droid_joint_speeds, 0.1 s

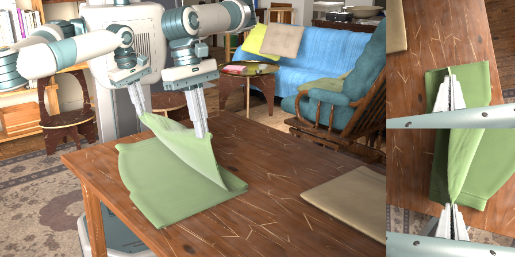R joints 88 28 -81 140 -85 83 -83, 349 -34 124, -10 21 -97, 25 -94 -23, 4. L joints 102 5 -95 61 -91 90 -112, 767 9 193, 21 9 -97, 22 -97 -5, 2. Torso joints 603. Base. Camera 1606 -338 567, -87 33 -37, 37 93 -3

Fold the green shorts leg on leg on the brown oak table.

[-0.14, 0.21, -0.04, 0.04, -0.13, -0.04, -0.18, 0.99, -0.09, -0.21, -0.10, -0.11, -0.16, -0.14, 0.00, 1.00, 0.000, 0.000, 0.000, 0.00]
